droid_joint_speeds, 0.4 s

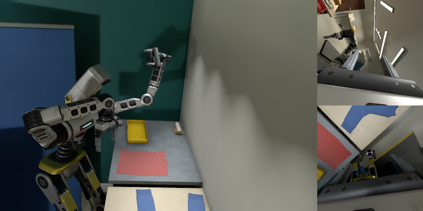R joints 148 40 -115 100 -46 98 -126, 363 -176 301, 0 0 -100, 0 -100 0, 110. L joints 103 30 12 65 116 -103 -113, 323 288 627, -1 -99 16, -35 15 93, 65. Torso joints 352. Base. Camera 982 -1072 930, -36 86 -37, 91 41 8

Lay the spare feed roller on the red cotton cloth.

[0.00, 0.00, 0.00, -0.01, 0.00, 0.01, 0.00, 0.00, -0.08, 0.36, -0.96, 0.19, -0.09, -0.04, 0.09, 0.41, -0.004, 0.000, 0.000, 0.000]
